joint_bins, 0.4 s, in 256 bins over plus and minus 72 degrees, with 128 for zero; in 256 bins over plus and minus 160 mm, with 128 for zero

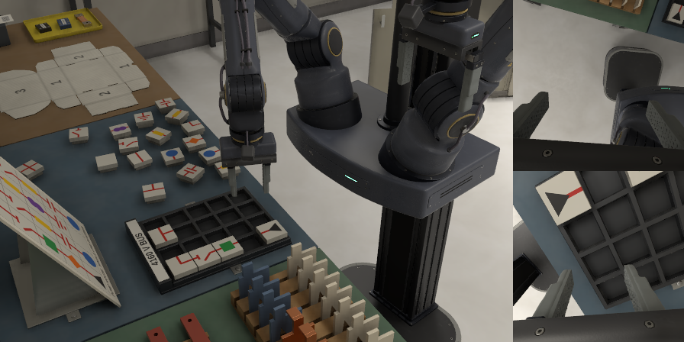R joints -19 43 15 102 -36 52 -2, 414 -5 78, 0 0 -100, 87 -50 0, 57. L joints -16 -14 -8 91 -23 105 3, 281 322 395, 0 0 -100, 0 -100 0, 110. Torso joints 585. Base. Camera 1010 849 850, -48 -66 -57, -80 60 -4

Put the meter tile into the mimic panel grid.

143 106 113 149 133 117 147 132 128 128 128 128 128 128 128 255 128 128 128 128
